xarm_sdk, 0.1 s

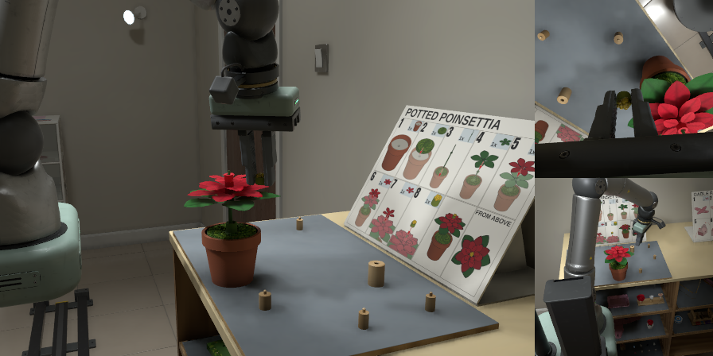R 387 -277 1026, 13 16 -98, -80 60 0, 15. Base. Camera 154 -940 1178, 34 92 -22, 94 -35 -1
arm.set_servo_cartesian([387.5, -276.8, 1025.6, -179.8, 11.8, -126.6])
arm.set_gripper_position(118)
base.move(0.0, 0.0, 0.0)

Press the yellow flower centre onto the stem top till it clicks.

arm.set_servo_cartesian([386.7, -261.6, 1074.6, -179.9, 11.9, -126.6])
arm.set_gripper_position(0)
